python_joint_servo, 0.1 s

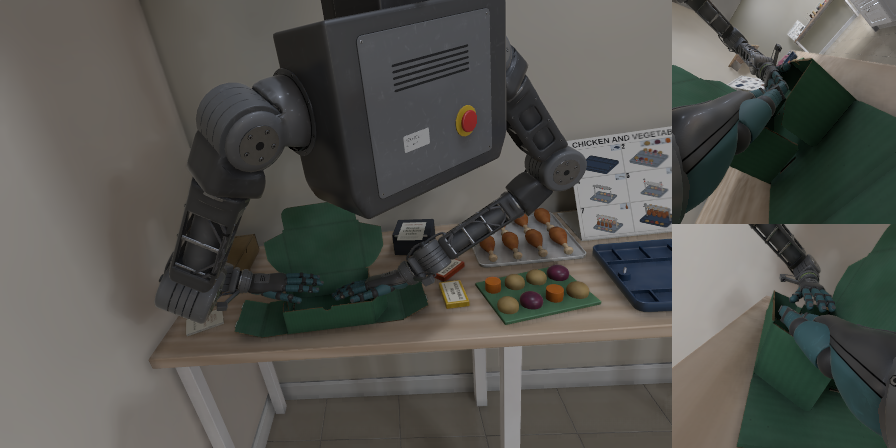R joints -17 38 -54 102 -55 -1 80, 209 -9 -2, 7 47 -88, 68 62 39, 31, tips 59 103 74, 27 144 97, 4 154 102, -18 147 94. L joints 21 27 -43 65 99 -85 -128, 381 126 21, -6 -46 -89, 62 68 -39, 30, tips 57 -103 75, 27 -143 97, 4 -153 102, -17 -145 97. Torso joints 627. Base. Camera -523 441 680, 79 -44 -42, -55 -82 -18
right.servo_j([-0.295, 0.657, -0.944, 1.788, -0.952, -0.013, 1.404])
right.gripper.move(0.031)
right.move_thumb(0.059, 0.103, 0.074)
right.move_index(0.027, 0.144, 0.097)
right.move_middle(0.004, 0.154, 0.102)
right.move_ring(-0.018, 0.147, 0.094)
left.servo_j([0.371, 0.477, -0.745, 1.127, 1.722, -1.490, -2.239])
left.gripper.move(0.030)
left.move_thumb(0.057, -0.103, 0.075)
left.move_index(0.027, -0.143, 0.097)
left.move_middle(0.004, -0.153, 0.102)
left.move_ring(-0.017, -0.145, 0.097)
torso.move(0.627)
base.move(0.000, 0.000, 0.000)

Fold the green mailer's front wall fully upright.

right.servo_j([-0.356, 0.592, -0.853, 1.732, -0.987, 0.072, 1.372])
right.move_thumb(0.057, 0.103, 0.075)
right.move_index(0.027, 0.143, 0.097)
right.move_ring(-0.018, 0.149, 0.089)
left.servo_j([0.327, 0.615, -0.719, 1.350, 1.743, -1.433, -2.012])
left.gripper.move(0.029)
left.move_thumb(0.057, -0.104, 0.075)
left.move_ring(-0.017, -0.144, 0.098)
torso.move(0.626)
